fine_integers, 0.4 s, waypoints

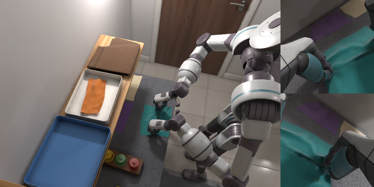R 448 -56 25, 1 4 -100, 100 1 1, 0, tips 21 47 152, 30 58 153, 4 59 153. L 441 130 24, 2 -5 -100, -100 -3 -1, 0, tips 21 -49 153, 31 -58 154, 6 -61 153. Base. Camera 420 898 1522, 10 -57 -82, -97 -23 4
44835,-5639,2469,-21926,-22197,-489,0,2080,4715,15216,2977,5817,15337,431,5876,15330,44066,12987,2397,22387,-21714,683,0,2061,-4894,15303,3127,-5837,15355,647,-6061,15291,0,0,0

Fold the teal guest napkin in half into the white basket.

44733,-5707,3983,-21932,-22193,-462,0,2456,7436,14104,2830,4091,14497,665,5071,14896,44053,12995,4011,22389,-21717,679,0,2534,-7915,13981,2780,-4012,14506,682,-5414,14941,-4,-7,0
